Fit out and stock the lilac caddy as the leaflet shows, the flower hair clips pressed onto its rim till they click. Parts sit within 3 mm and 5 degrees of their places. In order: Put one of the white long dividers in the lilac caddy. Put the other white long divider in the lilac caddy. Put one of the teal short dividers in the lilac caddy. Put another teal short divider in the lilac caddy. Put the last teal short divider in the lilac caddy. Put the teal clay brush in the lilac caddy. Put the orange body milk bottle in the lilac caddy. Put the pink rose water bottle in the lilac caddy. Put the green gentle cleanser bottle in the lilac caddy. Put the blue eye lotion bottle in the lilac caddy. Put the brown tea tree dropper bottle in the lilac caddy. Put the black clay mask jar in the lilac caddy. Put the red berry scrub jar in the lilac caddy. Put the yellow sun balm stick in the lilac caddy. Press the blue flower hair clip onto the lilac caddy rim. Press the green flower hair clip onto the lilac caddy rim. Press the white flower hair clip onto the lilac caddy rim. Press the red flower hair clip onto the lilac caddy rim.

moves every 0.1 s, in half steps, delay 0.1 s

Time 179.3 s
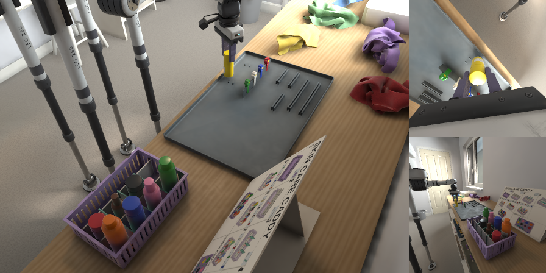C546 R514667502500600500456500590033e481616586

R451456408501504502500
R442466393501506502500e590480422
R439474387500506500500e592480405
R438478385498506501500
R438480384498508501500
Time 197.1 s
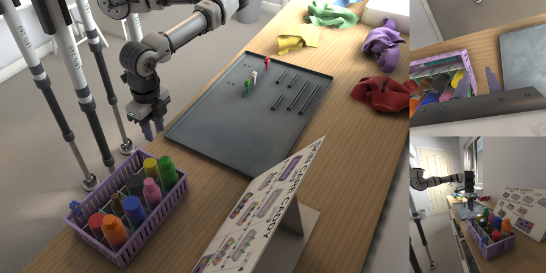C546 R464663414500600499557501582034e517602488

R597504600e527514642
R599506599
R598506597
R598506597
R598504597
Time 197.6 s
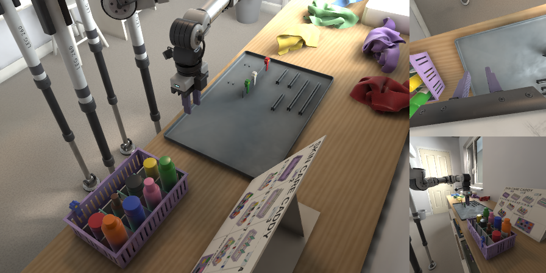C546 R489664440499600499557501582034e519605525

R598506597
R598506597
R596506598
R599508599
R597514596
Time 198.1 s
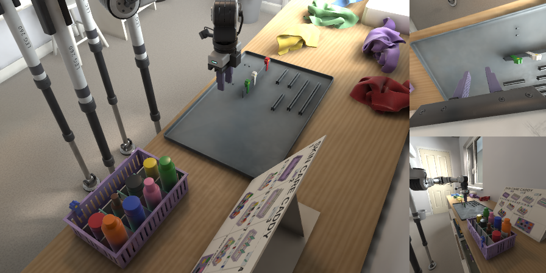C546 R514666466499600499557501582034e509608556

R589522590
R571532573e468526547
R545542546
R520538521
R507518505
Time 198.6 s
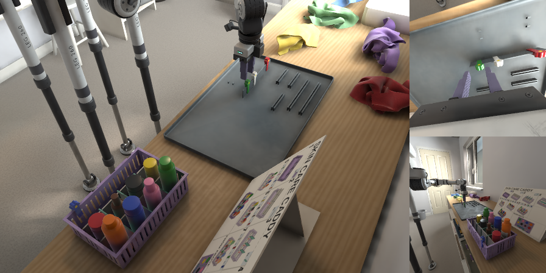C546 R529674482499600500557501582034e501614567

hold
hold
hold
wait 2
R499500498
hold
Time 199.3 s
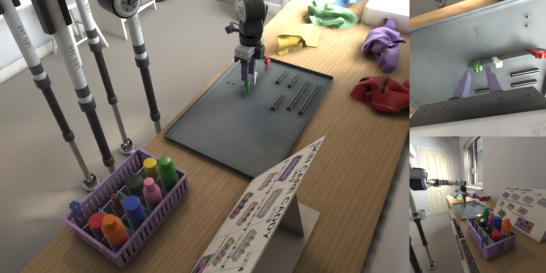C546 R530674482499600500557500582034e501614567

hold
R500500500500498500500
hold
R500502500
R498512501
R498522501
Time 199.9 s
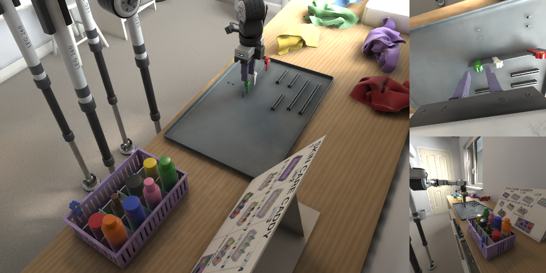C546 R530674482499600500556500583034e501614567

R499520503
R501516502
R500522500
R500530500
R500522500
